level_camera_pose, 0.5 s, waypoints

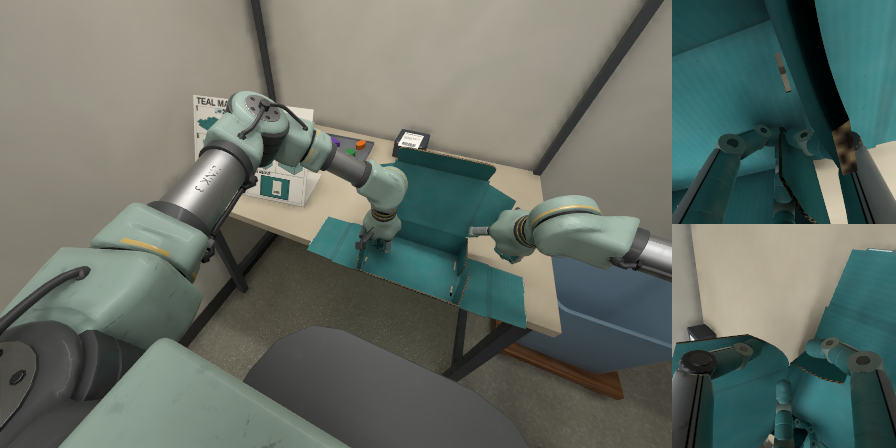R 369 459 394, 15 78 61, -60 56 -57, 52, tips 0 -34 146, 29 17 147, -30 17 147. L 122 573 460, 7 99 15, -98 4 19, 0, tips 0 10 142, 6 -3 143, -4 -3 142. Base. Camera 587, 0 73 69, 100 0 0
R592615349515578561440556443052t500500500i500500500m500500500 L530643365507599515402504519000t500500500i500500500m500500500 B500500500

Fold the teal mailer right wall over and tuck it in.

R590617323516578560428551452075t500488500i510506500m490506500 L530645365506599515402503519008t500487493i479512483m518511486
